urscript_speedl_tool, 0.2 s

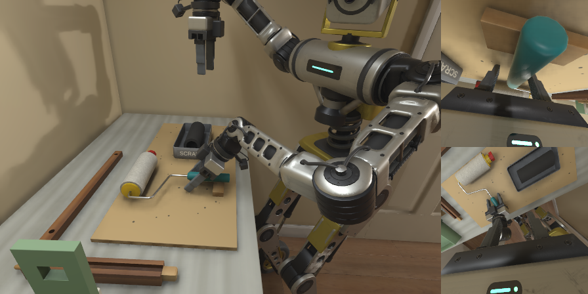R -35 127 673, 1 100 0, 30 -1 95, 55. L -69 420 562, -64 77 3, -5 0 -100, 60. Base. Camera 448, 2 48 88, 100 -4 0

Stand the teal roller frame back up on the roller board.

speedl(in_tool([0.000, 0.000, 0.000, 0.00, 0.00, 0.00]), a=5) # right
rq_move(128) # right
speedl(in_tool([-0.029, -0.001, -0.067, 0.00, 0.00, 0.00]), a=5) # left
rq_move(115) # left
set_base([0.000, 0.000, 0.00])
